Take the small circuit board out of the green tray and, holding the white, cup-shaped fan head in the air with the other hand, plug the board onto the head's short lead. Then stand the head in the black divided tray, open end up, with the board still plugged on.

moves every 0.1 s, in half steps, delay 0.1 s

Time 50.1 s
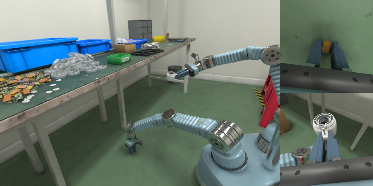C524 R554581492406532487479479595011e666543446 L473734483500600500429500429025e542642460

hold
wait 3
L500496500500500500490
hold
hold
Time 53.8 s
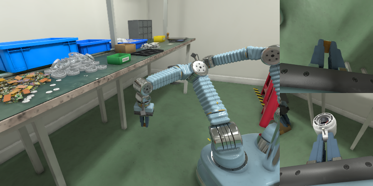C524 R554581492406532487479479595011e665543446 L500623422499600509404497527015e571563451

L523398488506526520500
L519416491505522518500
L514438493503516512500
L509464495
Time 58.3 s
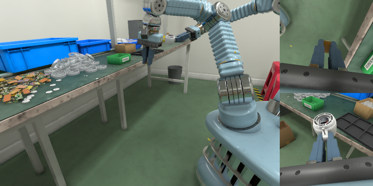C524 R550524492406532487479479595011e663487447 L505541424486598515415481550015e586497445

R426498499 L507430587498534504500
R421498499 L508428589500536504500e515476467
R418498498 L510426590500536504500e508472462
R417498500 L510426590500536504500e497472459
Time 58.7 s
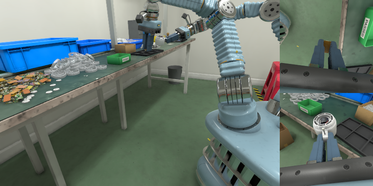C524 R534524492407533486479479595011e652493449 L506527442487598516431480569015e589495442

R416500501 L508434594499534506500e483478466
R417498500 L509438596500536504500e470488478
R423496500 L510452603500536504500e461500498
R430496499 L509466607500536504500
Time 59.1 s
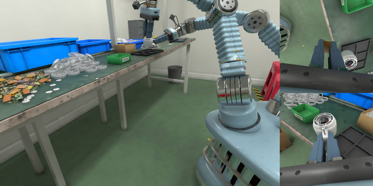C524 R517525492407533486479479595011e637503451 L508514462488598518451479585015e587491436

R445498499 L510482610500534504500
R461498500 L509492605500532504500
R480496500 L507498587500526504500
L506500560501520503500
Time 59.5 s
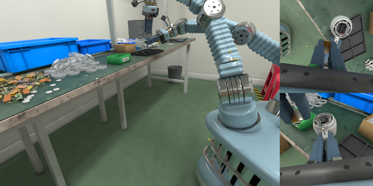C524 R506525493406533487479479595011e626516454 L509511484490598519473479594015e577494439

L505498533
hold
hold
hold
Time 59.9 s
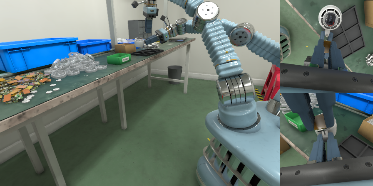C524 R505525492406532487479479595011e625518454 L510511490490598520479479595015e573496442

hold
hold
R505496498
hold
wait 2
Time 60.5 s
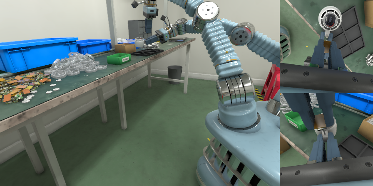C524 R506525492406532487479479595011e626517454 L510512490490598520479478595015e573496442

L503504499500502500500
L502514501499502502500
L501518503
L501516503
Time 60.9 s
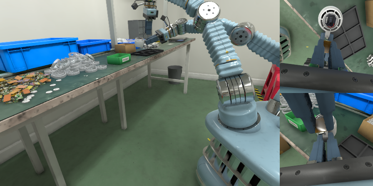C524 R506525492406532487479479595011e626517454 L510514491490598520480479596015e574497442

L501514503
L501510503
L504504502
L506500501
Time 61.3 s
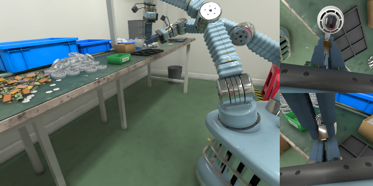C524 R506525492406532487479479595011e626517454 L509517491490598519480479596015e576497443

L503498499
L499498497
hold
L502496496
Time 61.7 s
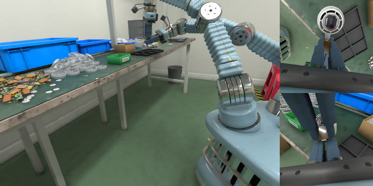C524 R506525492406532487479479595011e626517454 L509518491490598519480479596015e576497444

L504496500
L503496503
L503498503
L503502499
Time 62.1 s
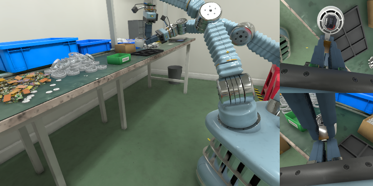C524 R506525493406532487479479596011e626517454 L509517492490598519480479596015e576497444

L503506499
L500510500
L502510501
L502506501
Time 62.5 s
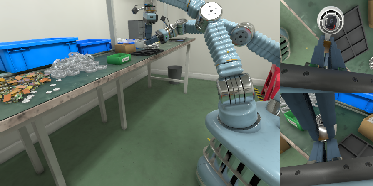C524 R506526493407533487479479596011e625517454 L509519492490598520480479596015e577497444

hold
hold
L501498498
L502492496
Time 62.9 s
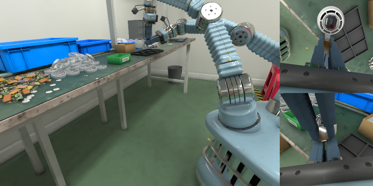C524 R506526493407533487479479595011e625517454 L509519492489597520480479596015e577497444

L502488496
L503488497
hold
hold
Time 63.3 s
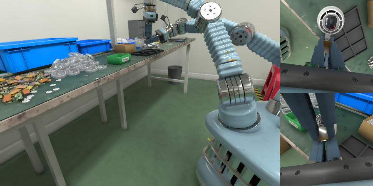C524 R506525492406532487479479595011e626517454 L509517491490598520480479596015e576497443

hold
L501494498500500500512
R503500499
hold
L503498499
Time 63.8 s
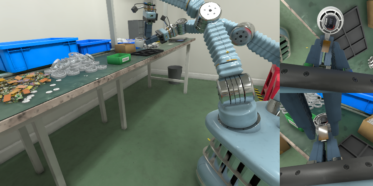C524 R506525492406532487479479595011e626517454 L509517491490598520480479596027e576497443

L503490497
L505472494
L498458484
L485452471
R505498504498502499500 L463458457
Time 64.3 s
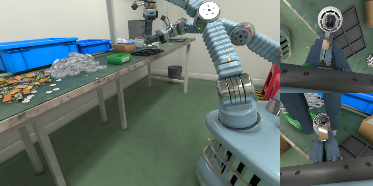C524 R506525492406532487479479595011e626517454 L509513490490598519480479596027e573497442

R512500512493504497500 L442476448
R522502525487508494500 L433490445
R529504537480512491500 L434494446
R535514544476514489500 L443492452
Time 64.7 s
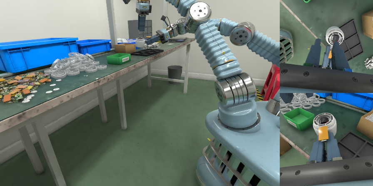C524 R508526495407534488481484597011e626517455 L498508480490598519480479596027e560497437

R534530546478514490500 L457494465
R529540537485510493500 L473496477
R519542522
R511530509498502499500
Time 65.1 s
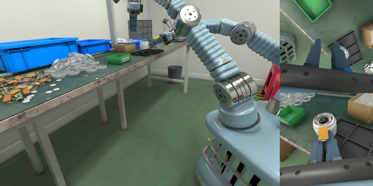C524 R514532504408538491490499599011e629516458 L489507473490598519480479596027e549500432

R505512502
hold
hold
L503496499
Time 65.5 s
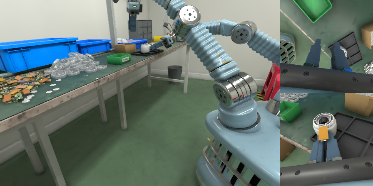C524 R515536506408539492491500600011e630516458 L488507473490598520480479596027e549500431

R502498496
R502502496499500502500
R499504497
R499506497499498502500
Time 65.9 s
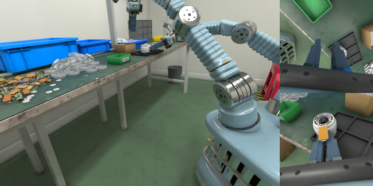C524 R515537505408538491491500600011e630515458 L488507473490598520480479596027e548500431

R499508497
R503508499
R503508499
R503508497e494502495
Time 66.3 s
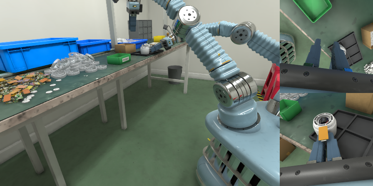C524 R514539505408538490490500599011e629516459 L488507473490598520480479596027e548500431

R503508497e494504495
R503496499e498504504
hold
hold
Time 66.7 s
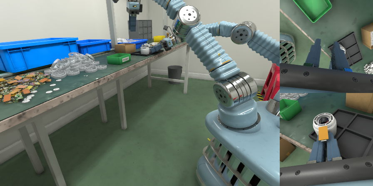C524 R514540505408538491490500599011e629516458 L488507473490598520480479596027e549500431

hold
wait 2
R502496496500500500523
hold
R503496499
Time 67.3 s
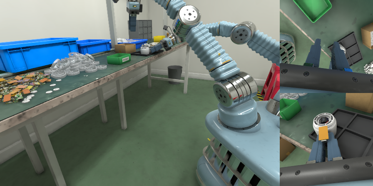C524 R514540505408538490490500599019e629516459 L488507473490598520480479596027e549500431

hold
hold
R513492499
R527486499
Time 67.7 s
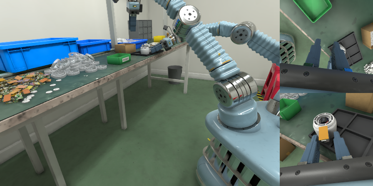C524 R514540505408538491490500599034e629516459 L488507473490598520480479596027e549500431

R546476501
R558470502
R566464506
R564460505
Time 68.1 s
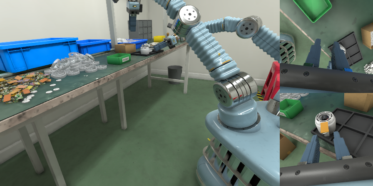C524 R522536506408538491490500600034e636508458 L488507473490598520480479596027e549500431

R553462504
R539470502
R522482501
hold
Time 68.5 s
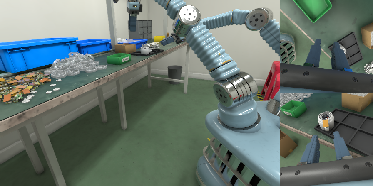C524 R533529507408538491490500600034e644501456 L488507473490598520480479596027e549500431

hold
hold
R503496499
hold
